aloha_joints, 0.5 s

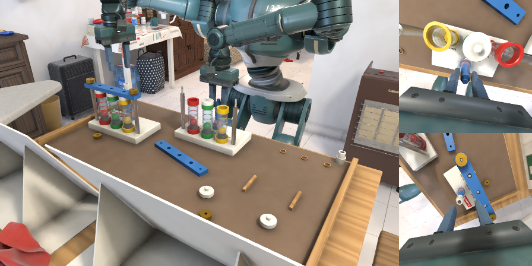R joints 111 52 -100 94 -77 95 -34, 480 -279 233, 1 1 -100, 97 -26 0, 43. L joints 107 15 -108 112 -80 72 94, 348 2 120, 1 0 -100, 0 -100 0, 27. Torso joints 362. Base. Camera 1152 466 526, -73 -49 -48, -55 83 0
[1.860, 0.255, -1.882, 1.958, -1.398, 1.255, 1.636, 0.25, 1.938, 0.914, -1.749, 1.643, -1.341, 1.661, -0.586, 0.39, 0.362, 0.000, 0.000, 0.000]

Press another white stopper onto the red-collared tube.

[1.926, 0.276, -1.826, 1.952, -1.307, 1.311, 1.542, 0.25, 1.939, 0.913, -1.748, 1.641, -1.340, 1.664, -0.587, 0.39, 0.361, 0.000, 0.000, 0.000]
